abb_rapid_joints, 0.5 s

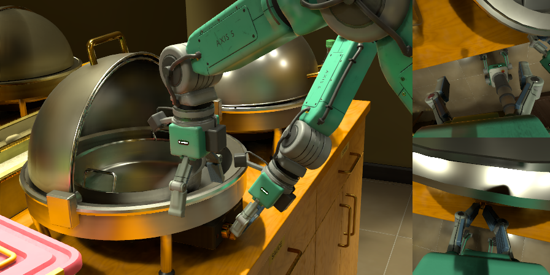R joints 129 2 33 108 -120 -23 130, 565 -54 58, 54 22 -81, 3 -97 -25, 9. L joints 145 -6 19 83 -7 -62 22, 549 129 211, 0 0 -100, 0 -100 0, 116. Torso joints 280. Camera 135 856 619, 45 -83 -34, -89 -46 -4
T_ROB_R: MoveAbsJ [129.5,1.8,32.6,107.7,-119.5,-22.8,129.5], vmax, fine, tool0;
T_ROB_R: g_MoveTo 9.0;
T_ROB_L: MoveAbsJ [144.8,-5.9,18.7,82.7,-7.0,-62.1,21.9], vmax, fine, tool0;
T_ROB_L: g_MoveTo 116.0;
Set_torso [280.5];

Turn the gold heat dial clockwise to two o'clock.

T_ROB_R: MoveAbsJ [113.4,25.6,47.8,111.3,-144.8,-24.2,138.5], vmax, fine, tool0;
T_ROB_R: g_MoveTo 0.2;
T_ROB_L: MoveAbsJ [144.9,-5.9,18.7,82.8,-7.0,-62.1,21.9], vmax, fine, tool0;
